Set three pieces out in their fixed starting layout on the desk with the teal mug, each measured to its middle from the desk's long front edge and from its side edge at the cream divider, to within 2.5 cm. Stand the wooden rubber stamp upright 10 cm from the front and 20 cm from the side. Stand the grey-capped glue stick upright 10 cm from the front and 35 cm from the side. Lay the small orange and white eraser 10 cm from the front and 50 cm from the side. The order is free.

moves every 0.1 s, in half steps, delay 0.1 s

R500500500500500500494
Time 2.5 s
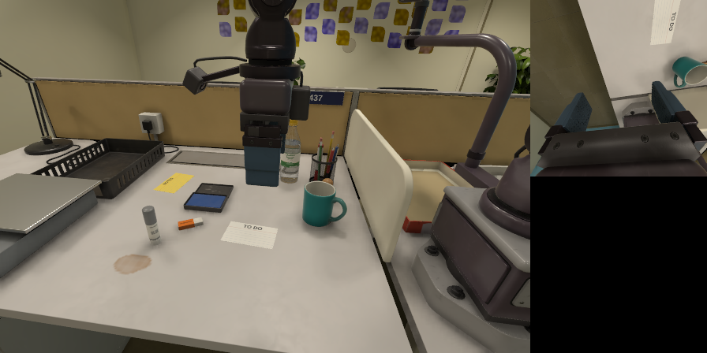C527 R501536329500600500513500599094e570457331

R510508516500510500500
R524520543500524500491
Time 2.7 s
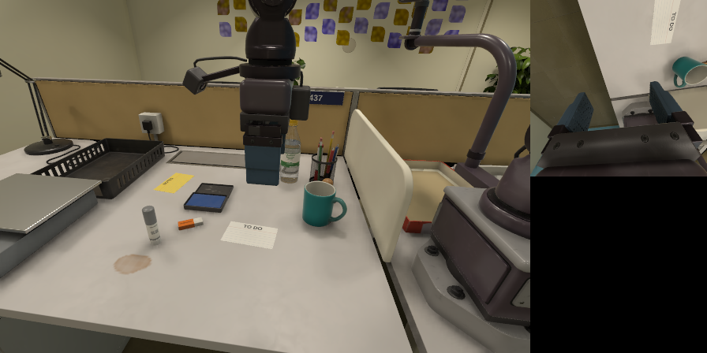C527 R502536329500600500513500599088e570457331

R539534571500540500500
R550544590500550500491
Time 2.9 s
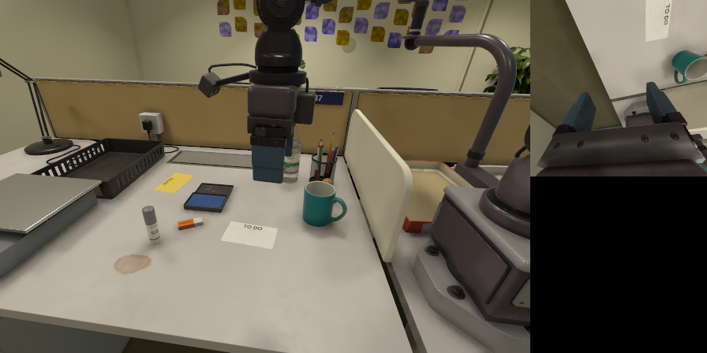C527 R505539335500600500525500597080e571457332

R557548601500556500500
R558548604500558500491
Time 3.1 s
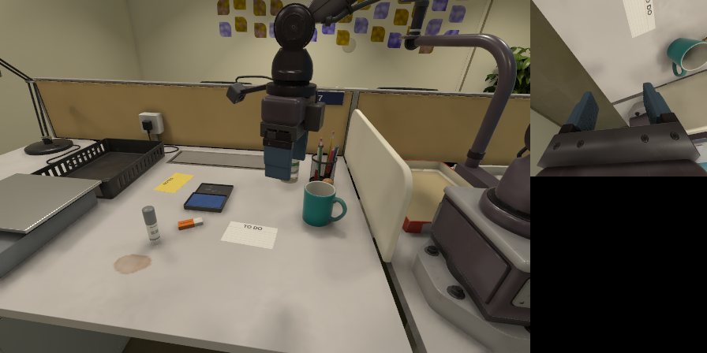C527 R511544346500600500544500590071e573456334

R558548604500558500500
R558550604500558500500
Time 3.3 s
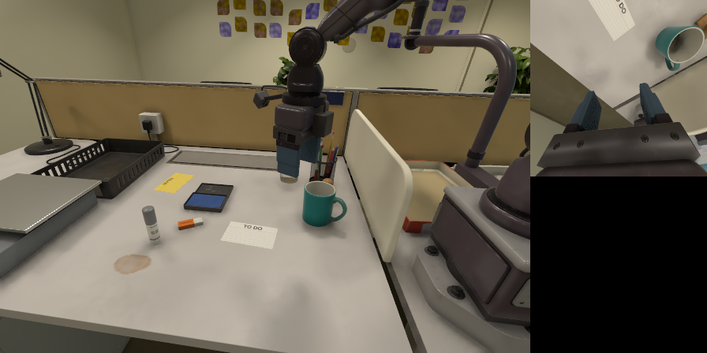C527 R517549357500600500562500578062e574456336

R558548604501558498500
R558548604501558498500
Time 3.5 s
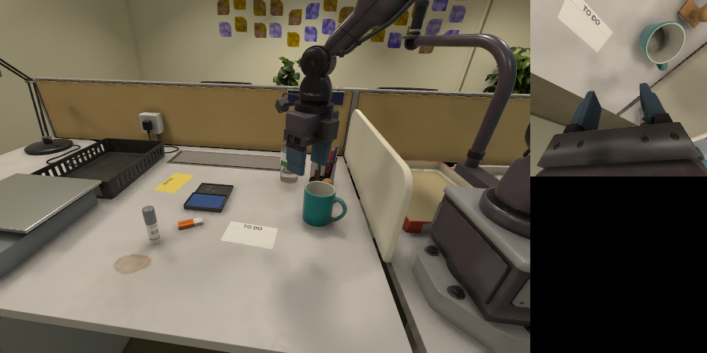C527 R524555368500600500578500562062e573456340

R558550604500558500500
R558550604502558501500
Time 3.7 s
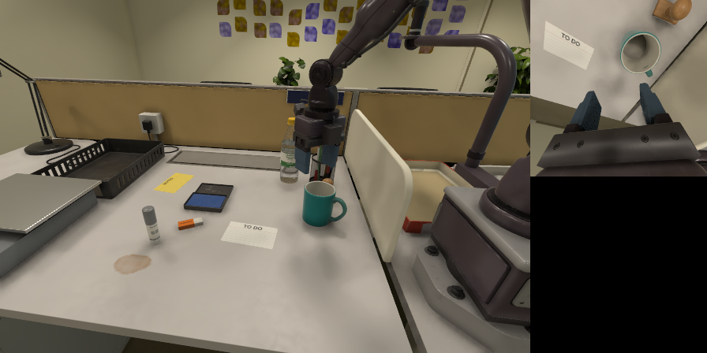C527 R530560379500600499590500544062e571458344

R556548603502558501500
R556548603500558500500
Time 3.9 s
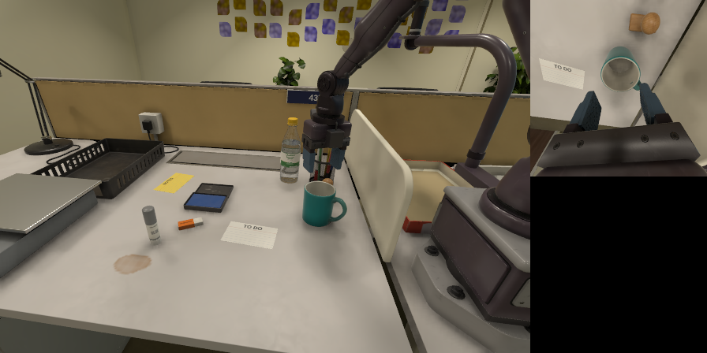C527 R537566390500600500597500523062e569461350

R554544592500552500500
R544536576502542499500
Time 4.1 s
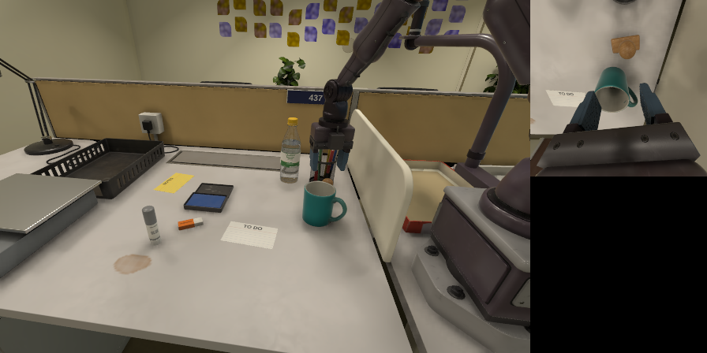C527 R543571402500600499600500501062e566465357

R527522550502526499500
R511510520500510500500
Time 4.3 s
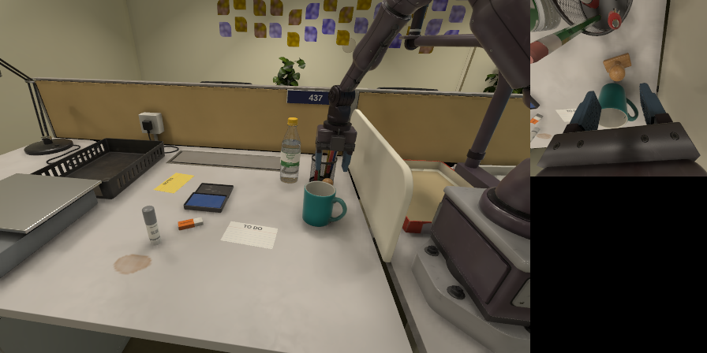C527 R547575409500600500599500487062e565468362

hold
R499500498500500500500
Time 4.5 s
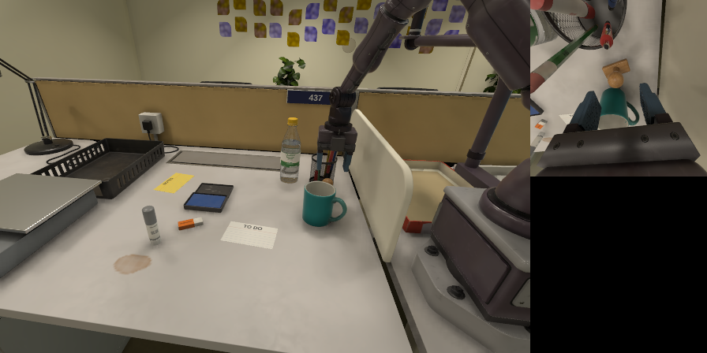C527 R548575410500600500599500485062e565470364

hold
hold
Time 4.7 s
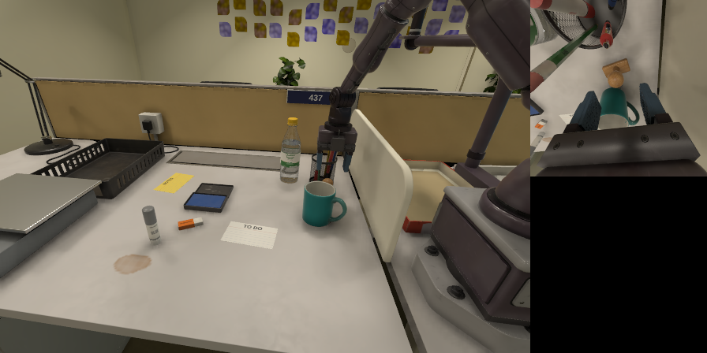C527 R548575410500600500599500485062e565470364

hold
R498514501508490500500
R497530503515478500500
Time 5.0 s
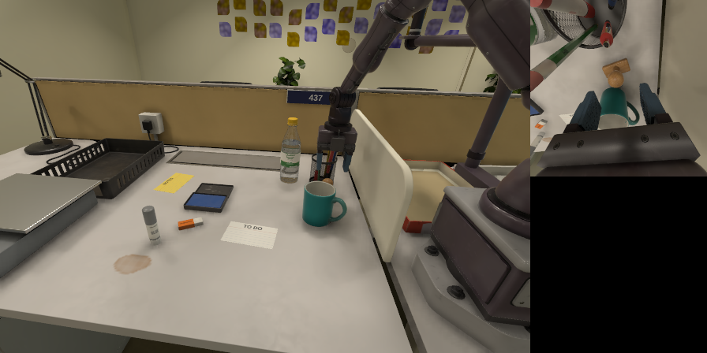C527 R548575410500600500599500485062e565470364

R497542503519470500500
R496546505521470500500
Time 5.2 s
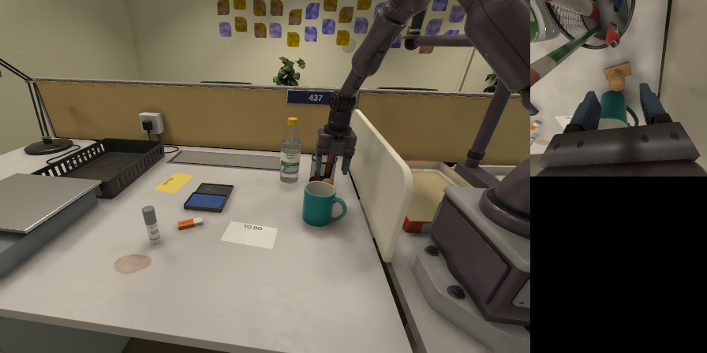C527 R547578410500600505600500492062e564471365

R497546503517476499500
R497544503511486499500
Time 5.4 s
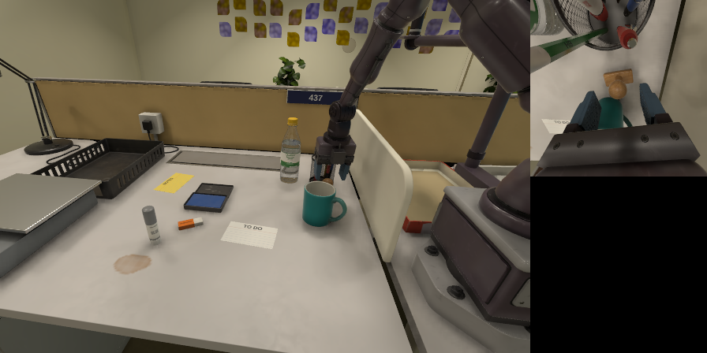C527 R547583411499599513600501504062e562473366

R499540504
R499532504500498500464
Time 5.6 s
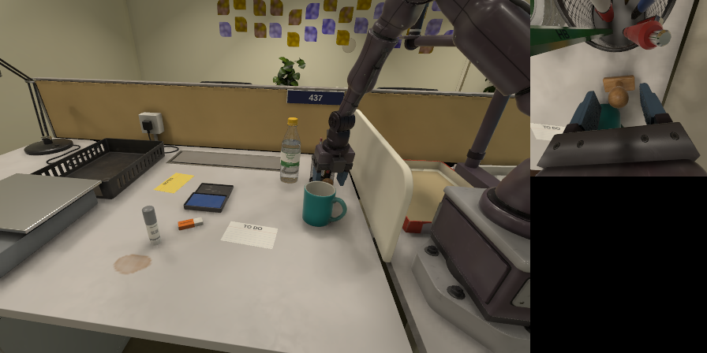C527 R547588411499599517600500510062e560476368

R499518502
hold
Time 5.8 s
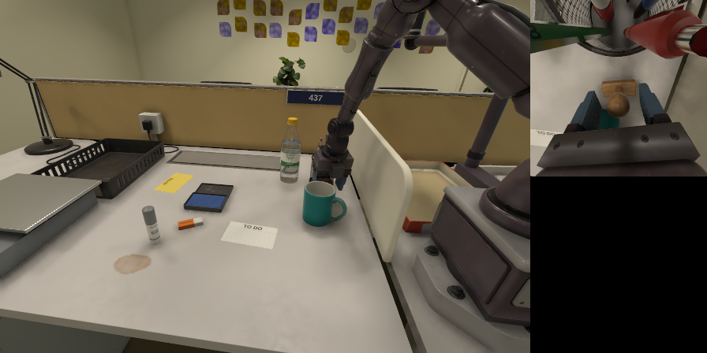C527 R547592412499599517599500511049e559478370

hold
R500502500500500500492
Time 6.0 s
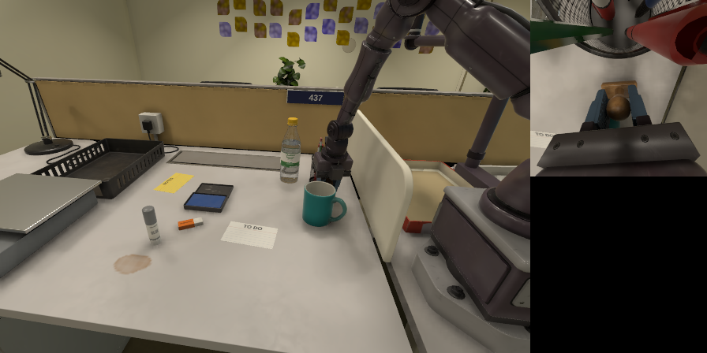C527 R546593412498599517599500511030e559479370

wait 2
R493478496500500500490
R483458488500496500500
R449460482500486500500
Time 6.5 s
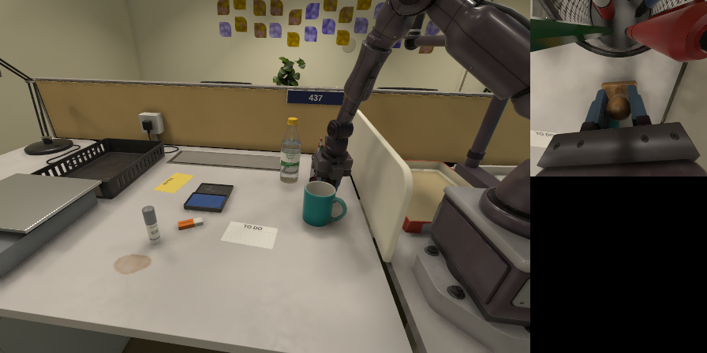C527 R546591411498599517599500511030e559477369

R416476474500476500500
R398488465500468500500
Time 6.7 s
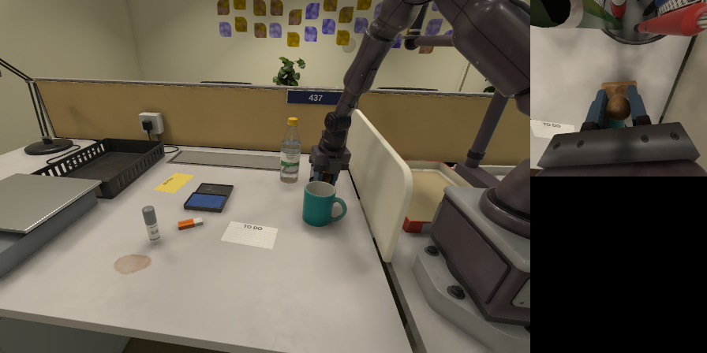C527 R541586409498599517599500516030e559475365

R398494452500464500500
R407496436499458502500
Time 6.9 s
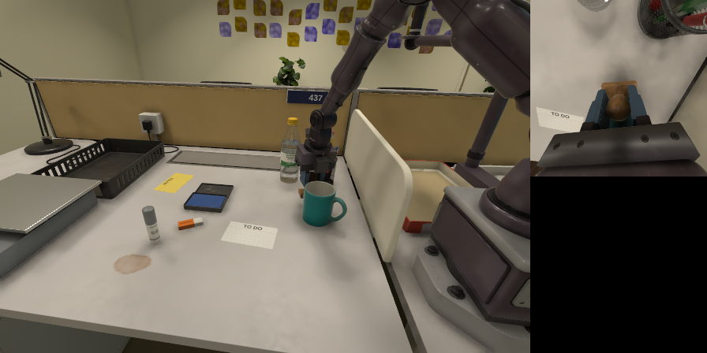C527 R530585406496599517596499527030e555476361

R420498421499454502500
R434496407500450500500
